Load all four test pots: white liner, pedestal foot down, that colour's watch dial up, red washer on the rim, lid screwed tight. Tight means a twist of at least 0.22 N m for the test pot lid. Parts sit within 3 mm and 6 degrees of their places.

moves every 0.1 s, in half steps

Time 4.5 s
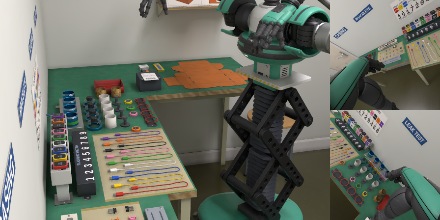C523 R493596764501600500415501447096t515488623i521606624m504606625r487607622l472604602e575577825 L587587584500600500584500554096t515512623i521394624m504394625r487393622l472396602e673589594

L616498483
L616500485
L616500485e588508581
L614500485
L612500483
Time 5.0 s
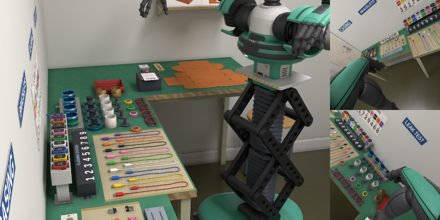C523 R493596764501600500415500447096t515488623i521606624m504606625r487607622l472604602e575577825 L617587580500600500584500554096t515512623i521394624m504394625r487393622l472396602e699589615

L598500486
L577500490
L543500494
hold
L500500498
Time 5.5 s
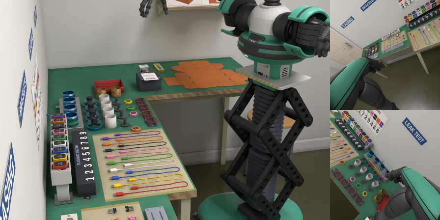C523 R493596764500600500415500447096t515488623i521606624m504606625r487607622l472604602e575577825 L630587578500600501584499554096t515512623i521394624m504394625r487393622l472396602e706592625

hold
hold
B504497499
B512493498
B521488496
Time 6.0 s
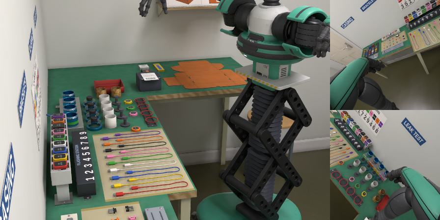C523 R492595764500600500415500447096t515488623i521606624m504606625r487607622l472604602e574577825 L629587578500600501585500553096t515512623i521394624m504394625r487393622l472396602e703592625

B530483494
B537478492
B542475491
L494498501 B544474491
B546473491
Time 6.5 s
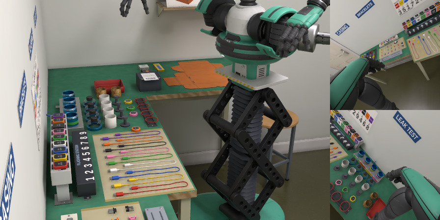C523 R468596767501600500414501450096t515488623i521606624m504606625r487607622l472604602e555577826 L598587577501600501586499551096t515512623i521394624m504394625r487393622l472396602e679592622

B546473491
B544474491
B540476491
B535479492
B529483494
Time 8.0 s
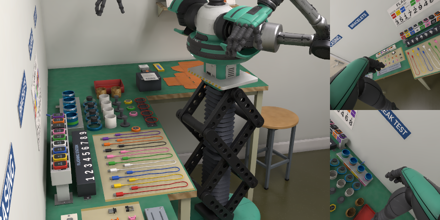C523 R440596772501600500412501453096t515488623i521606624m504606625r487607622l472604602e527577827 L564587577501600501588499548096t515512623i521394624m504394625r487393622l472396602e643592619

hold
hold
Ri501500500r500494501l500499500
Ri502500500m501500500r500467498l502482507
Rm502500500r502438474l505451500
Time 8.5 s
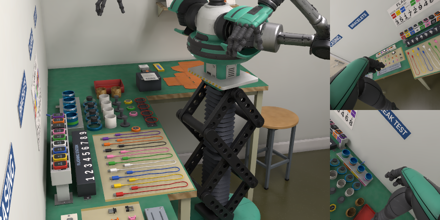C523 R441596772501600500412500453096t515488623i522605624m504606625r487595623l472600604e527577827 L565587577501600501588499548096t515512623i521394624m504394625r487393622l472396602e643592619

Ri502500500m502500500r502445453l507438474
Rr503470452l505457455
Rl503484459
Rl500499480
hold
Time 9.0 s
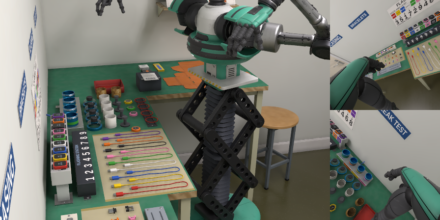C523 R441596772501600500412500453096t515488623i524605624m506606625r490540570l478538561e527577827 L565587577501600501588499548096t515512623i521394624m504394625r487393622l472396602e643592619

Rr500500498l501500498
R496504496502498500500l501501499
R491510489504496500500r500500498
R482518478508492499500r500500498
R475526469512490499500
R470536459514486499500r500500498
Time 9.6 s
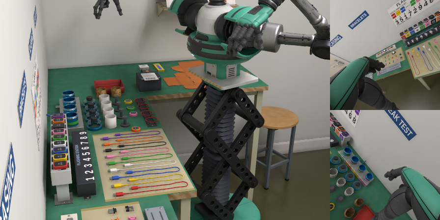C523 R438598769501600504414503449096t515488623i524605624m506606625r490540567l479539560e521577827 L565587577501600501588499548096t515512623i521394624m504394625r487393622l472396602e643592619

R467546450514482499500
R464554440514480501500
R465564430514478501500
R468572420514476501500
R470580413512476501500
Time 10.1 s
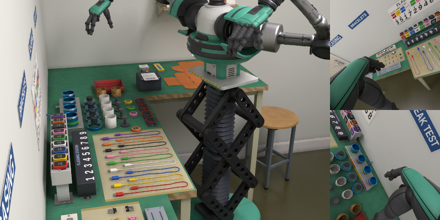C523 R429614753499598518425511435096t515488623i524605624m506606625r490540566l479539560e500583823 L565587577501600501588499548096t515512623i521394624m504394625r487393622l472396602e643592619

R477588405508476503500
R488592400504476502500
R498594397502476504500e436584454
R506594396498480502500e445598446
R516596399494484501500e461608444
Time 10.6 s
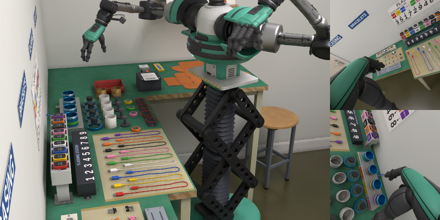C523 R425635730493597521439513422096t515488623i524605624m506606625r490540566l479539560e481604810 L565587577501600501588499548096t515512623i521394624m504394625r487393622l472396602e643592619

R522590402490486501500e479606444
R531586409488490499500e496608443
R534578417486494499500e509604445
R537572427486498497500e521600448
R538564437488502497500e531592451
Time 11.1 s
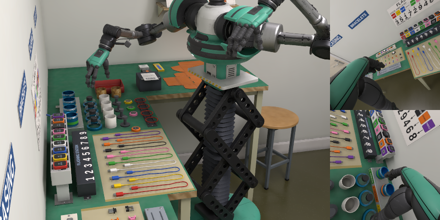C523 R432657706493599511446506416096t515488623i524605624m506606625r490540566l479539560e480631795 L565587577501600501588499548096t515512623i521394624m504394625r487393622l472396602e643592619

R538556445488504495500e537582453
R535548455490506495500e540570458
R530542465490506495500e540558464
R525534472492506495500e537546471
R520526480494506495500e530534477
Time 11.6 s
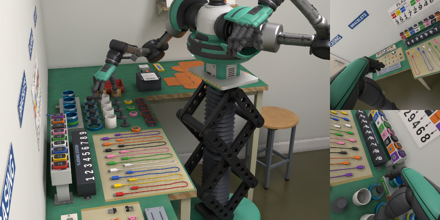C523 R441671693499600502442501418096t515488623i524605624m506606625r490540566l479539560e490648785 L565587577501600501588499548096t515512623i521394624m504394625r487393622l472396602e643592619

R513516487e522524482
R509510493498502500500
hold
hold
hold
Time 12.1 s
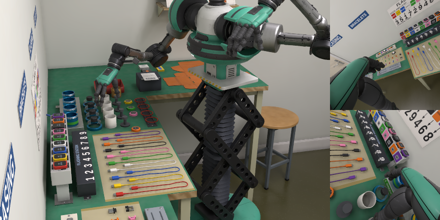C523 R443674691500600500440500420096t515488623i524605624m506606625r490540566l479539560e493651783 L565587577501600501588499548096t515512623i521394624m504394625r487393622l472396602e643592619

R504526500t500505501i500492501m500495500
R506550501t500510501i500486501m500489500
R508564501t500511501i500486500m500488500
R506558501500502500500t500513500i500489500m500488500
R504538500t500510500i500495500m500490500
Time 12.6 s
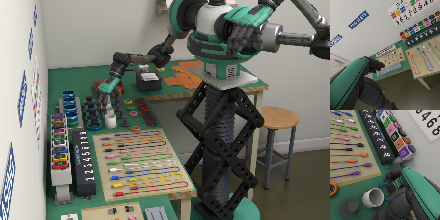C523 R444685691500600500440500420076t515500624i524589625m506593625r490540566l479539560e497653784 L565587577501600501588499548096t515512623i521394624m504394625r487393622l472396602e643592619

Rt500505500i500497500m500495500
Rt500504500i500498500m500499500
Rt500511500i500494500m500496500r500501498l500500498
Rt500503500i500498500m500498500r500501500l500500499
R500500500t500498500i500502500
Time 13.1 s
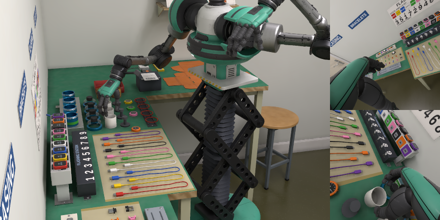C523 R445687691500600500440500420059t515511624i524583625m506586625r490540565l479539559e497654784 L565587577501600501588499548096t515512623i521394624m504394625r487393622l472396602e643592619

R500512500t500495500r500500501l500500501
R500534500i500502500
R500538502
hold
R500504500
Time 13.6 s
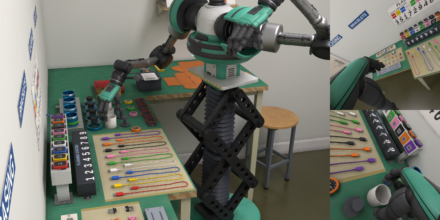C523 R445693691500600500440500420064t515508624i524586625m506586625r490540566l478539560e499654784 L565587577501600501588499548096t515512623i521394624m504394625r487393622l472396602e643592619

hold
hold
Rt500505500i500495500m500495500
hold
Rt500505500i500495500m500495500
Rt500504500i500495500m500495500
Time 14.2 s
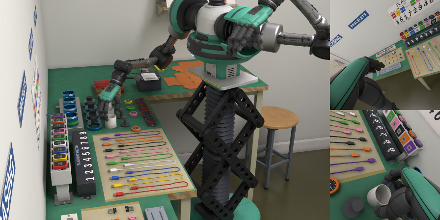C523 R445693691500600500440500420053t515512624i524581625m506581625r490540566l478539560e499654784 L565587577501600501588499548096t515512623i521394624m504394625r487393622l472396602e643592619

Rt500504500i500495500m500495500
Rt500504500i500495500m500495500
Rt500504500i500495500m500495500
Rt500499500i500495500m501500500
Rt500501500i500499500m500499500
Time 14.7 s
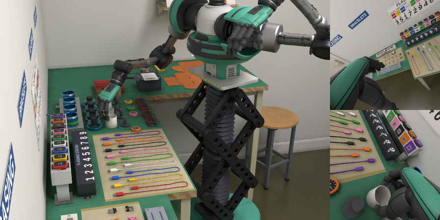C523 R445693691500600500440500420046t515514625i524574626m506576626r490540566l478539560e499654784 L565587577501600501588499548096t515512623i521394624m504394625r487393622l472396602e643592619

Rt500506499i500499499m500497499r500500499l501500499
Rt500511499i499497500m500495499r500500497l501500497
Ri499497500
R500488500i499495500m500495499r500500497l501500497
R500468500m500494499r500500497l501500498
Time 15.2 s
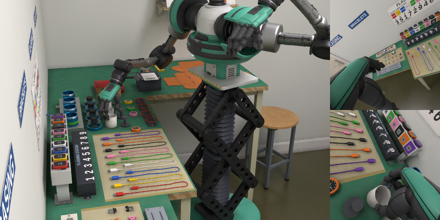C523 R445691691500600500440500420044t515516624i524575626m506576626r490540563l479539556e499654784 L565587577501600501588499548096t515512623i521394624m504394625r487393622l472396602e643592619

R492444497l500500498
R477424494t501509499r500500497l500500498
R451418487
R428430479i500496499r500501497l500501498
R410448473
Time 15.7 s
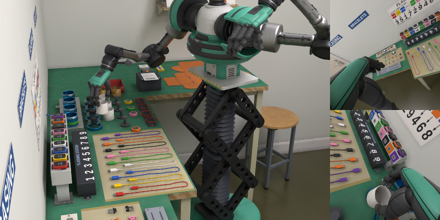C523 R433674688500600500440500420044t515516625i524574626m506575626r490540559l479540553e489651779 L565587577501600501588499548096t515512623i521394624m504394625r487393622l472396602e643592619

R401464468
R397478468r500501498l500501498
R395488467
R404500472
R424512478r500501499
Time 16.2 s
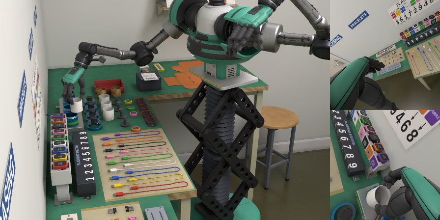C523 R410670681501600500440501420044t515516625i524574625m506575626r490542556l478541551e476643762 L565587577501600501588499548096t515512623i521394624m504394625r487393622l472396602e643592619

R453516487500500502500
R478510494
hold
hold
hold
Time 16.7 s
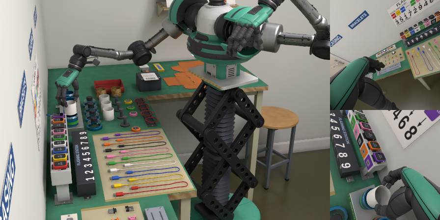C523 R403672679500600500440500420044t515516625i524574625m506575626r490542556l478541551e473641757 L565587577501600501588499548096t515512623i521394624m504394625r487393622l472396602e643592619

R500504500
R498506498
R498510498
R500512498
R502522500
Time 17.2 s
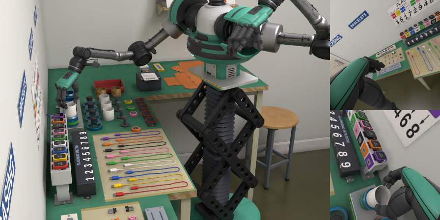C523 R403674678500600500440500420044t515516625i524574625m506575626r490542556l478541551e474642757 L565587577501600501588499548096t515512623i521394624m504394625r487393622l472396602e643592619

R500530500
R500540502
R500544502
R502532500
hold
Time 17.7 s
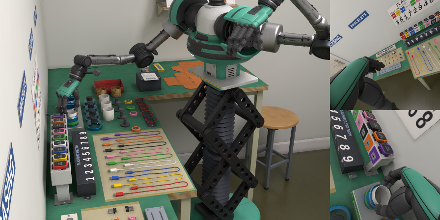C523 R403683678500600500440500420044t516516625i524574625m506575625r490542556l478541551e476644757 L565587577501600501588499548096t515512623i521394624m504394625r487393622l472396602e643592619

hold
Rt500507499i499497499m500497499
Rt500502500i500499500m500499500
Rt500499500i500501500m500501500
R500498500t500499500i500502500
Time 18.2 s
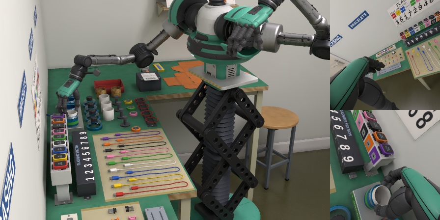C523 R403683678500600500440500420046t515514625i524575625m506576625r490542556l478541551e476644757 L565587577501600501588499548096t515512623i521394624m504394625r487393622l472396602e643592619

R500486500t500499500i500502500m500502500
R502470504t500498500i500503500m500503500
R522462520500502500500t500495500i500507500m500507500r500499501l500499501
R546466543500504500500t500493500i500509500m500509500r500497503l501498503
R568484563500504500500r500499506l501498505
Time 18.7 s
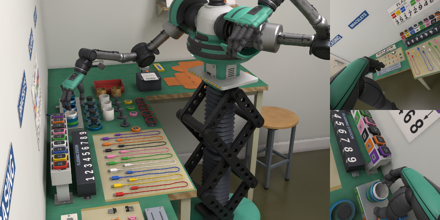C523 R409676684499600500438500421060t515509625i524584625m506584625r490540558l478540553e477645763 L564587577501600501588499548096t515512623i521394624m504394625r487393622l472396602e643592619

R579502574500506498500t500497500i500504500r500499505
R585518579500506498500
R585526577500506498500r500500502l500500502
R583532575500504498500r500500502
R579534572500504498500l500500502
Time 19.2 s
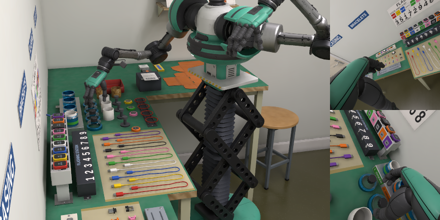C523 R429680702500600500435500424064t515507625i524586625m506586625r490540563l479539557e493649787 L565587577501600501588499548096t515512623i521394624m504394625r487393622l472396602e643592619

R566536563500504500500r500500502l500500502
R550534547r500500502
R528522525502502498500
R509508509
hold
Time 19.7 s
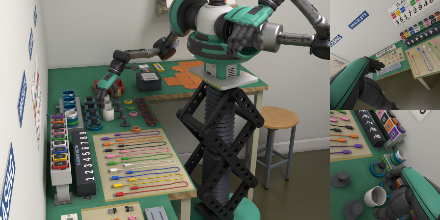C523 R440687712500600500433500426064t515507625i524586625m506586625r491540566l478539559e503647799 L565587577501600501588499548096t515512623i521394624m504394625r487393622l472396602e643592619

hold
R500522500
R500540500
R502534500
R500512500
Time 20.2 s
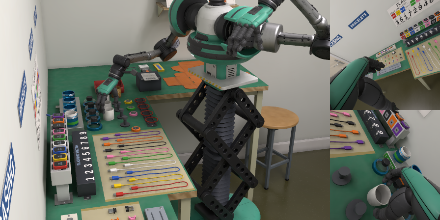C523 R440693712500600500433500426064t515507625i524586625m506586625r491540566l478539559e504648798 L565587577501600501588499548096t515512623i521394624m504394625r487393622l472396602e643592619

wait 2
Rt500502500i500497500m500497500
Rt500504500i500495500m500495500
Rt500504500i500495500m500495500
Rt500504500i500495500m500495500
Rt500504500i500495500m500495500
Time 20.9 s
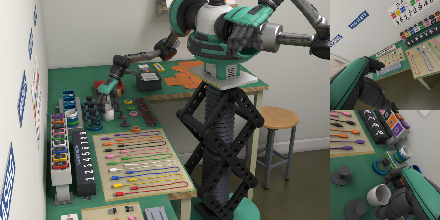C523 R440693711500600500433500426055t515511625i524581625m506581625r491540566l478539559e504648798 L565587577501600501588499548096t515512623i521394624m504394625r487393622l472396602e643592619

Rt500504500i500495500m500495500
Rt500504500i500495500m500495500
Rt500504500i500495500m500495500
Rt499504500i500495500m500499500
Rt500501500i500499500m500499500
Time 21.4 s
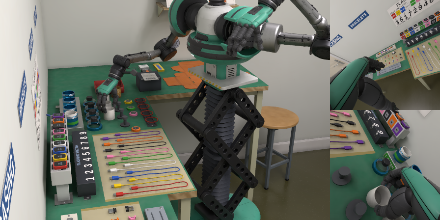C523 R440693711500600500433500426045t515514625i524574626m506575626r491540566l478539559e504648798 L565587577501600501588499548096t515512623i521394624m504394625r487393622l472396602e643592619

Rt500506499i499499500m500497499r500500499
R500500500t501510498i499497499m500495498r500500497l501500497
R500496500t501509499
R500478500t501509499i500495499m500494499r500500497
R496456498r500500497l501501498e492496499
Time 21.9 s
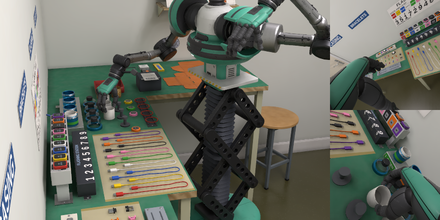C523 R440691711500600500433501426044t515515624i524574625m506575625r491540562l479539556e504648799 L565587577501600501588499548096t515512623i521394624m504394625r487393622l472396602e643592619

R482432494t500509499l501501498
R465418490r500500497l500500498
R439424484r499500497l500500498
R418440478
R404458474r500501498l500501498
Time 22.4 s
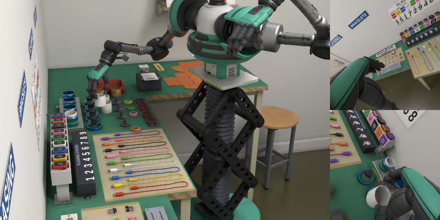C523 R428674708500600501433501426044t515515624i524574625m506574626r490540558l479540553e492646792 L565587577501600501588499548096t515512623i521394624m504394625r487393622l472396602e643592619

R398470474
R396484472
R398494472r499501499l500501499
R414506477
R435514484
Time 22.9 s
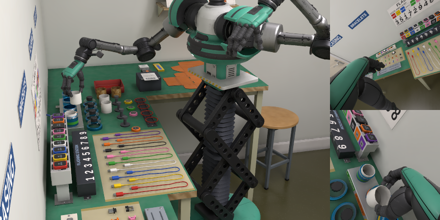C523 R405670702501600501433501425044t515515624i524574625m506574626r490541557l478541551e477642775 L565587577501600501588499548096t515512623i521394624m504394625r487393622l472396602e643592619

R467514491r500502499
R488506497
hold
hold
R500506500
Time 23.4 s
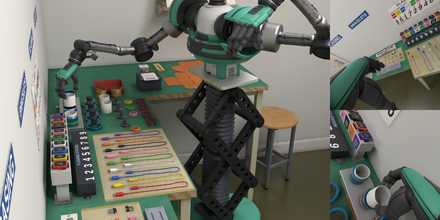C523 R398672700500600500433501426044t515515624i524574625m506574626r490543556l478542551e476641772 L565587577501600501588499548096t515512623i521394624m504394625r487393622l472396602e643592619

R498508500
R498510500
R500512500
R500522500
R500532500
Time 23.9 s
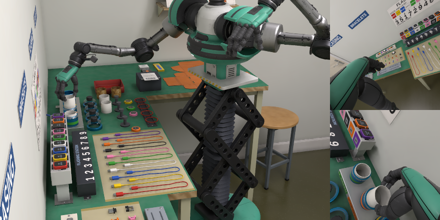C523 R398674700500600500433500426044t515515624i524574625m506574626r490543556l478542551e476642771 L565587577501600501588499548096t515512623i521394624m504394625r487393622l472396602e643592619

R500542500
R500542500
R500528500
hold
hold
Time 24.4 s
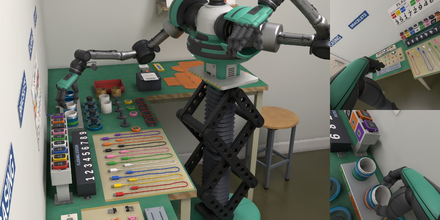C523 R398683700500600500433500426044t515515624i524574625m506574625r490543556l478542551e478644771 L565587577501600501588499548096t515512623i521394624m504394625r487393622l472396602e643592619

Rt501507500i499497500m500496499
Rt500502500i500499500m500499500
Rt500499500i500501500m500501500
R500498502
R500484500t500499500i500502500m500502500
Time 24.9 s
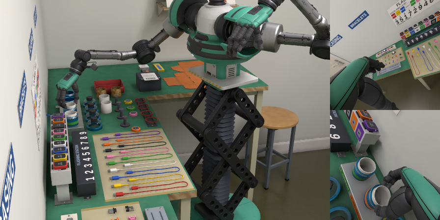C523 R398683700500600500433500426046t515514624i524575625m506575625r490543556l478542551e478644771 L565587577501600501588499548096t515512623i521394624m504394625r487393622l472396602e643592619

R504470504t500498500i500503500m500503500
R524462520498504502500t500495500i500507500m500507500r500499501l500499501
R548468541500508500500t500493500i500510500m500510500r500499502l501498503
R569486559500510500500t500495500r500498506l501498505
R579504570500510498500t500498500r500499504l500500504
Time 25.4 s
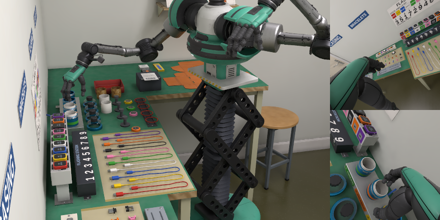C523 R406676708499600500430500429063t515507624i524585625m506585626r490541559l479540554e483644782 L565587577501600501588499548096t515512623i521394624m504394625r487393622l472396602e643592619

R585518575500510498500r500497504l500500503
R585524573500512498500r500498503
R585532571500512498500r500499503l500500502e586494581
R582536568500510498500e590492569
R569538559500508500500l500500502
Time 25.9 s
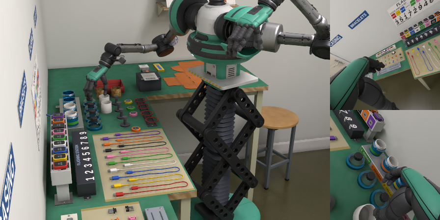C523 R428682726500600500423499436064t515507624i524586625m506587625r490539564l478540558e503643803 L565587577501600501588499548096t515512623i521394624m504394625r487393622l472396602e643592619

R552534545502506500500r500501501
R528522525r500501501
Rr500501501
R500502500500500498500r500500501l501499501
hold
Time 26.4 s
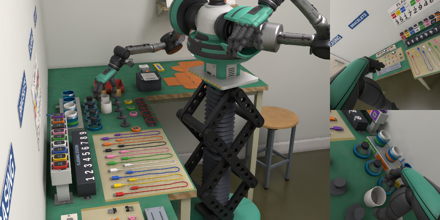C523 R435687732500600500422500438064t515507624i524586625m506587625r490540565l478539559e512642808 L565587577501600501588499548096t515512623i521394624m504394625r487393622l472396602e643592619

R500504500
R500522498
R500538498
R500530498
R500512500
